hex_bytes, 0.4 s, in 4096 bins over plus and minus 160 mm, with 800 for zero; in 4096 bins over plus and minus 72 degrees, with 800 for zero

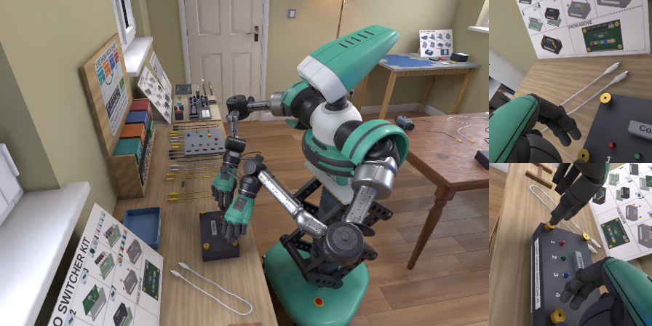R -55 719 839, -1 100 -1, -36 -1 -93, 21, tips 15 29 124, 24 65 125, 6 65 125, -10 40 66, -22 39 59. L -30 706 681, -1 100 0, 49 1 87, 22, tips 15 -28 124, 24 -65 125, 6 -66 125, -10 -40 66, -22 -39 59. Base. Camera 805, 0 54 84, 100 -1 0

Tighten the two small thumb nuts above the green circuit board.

7FC8018068017FE7A0C6D80080080080080080080080080080080080080080080080A80F809800800800C66800800800800800800800800800800800800800800800800800800
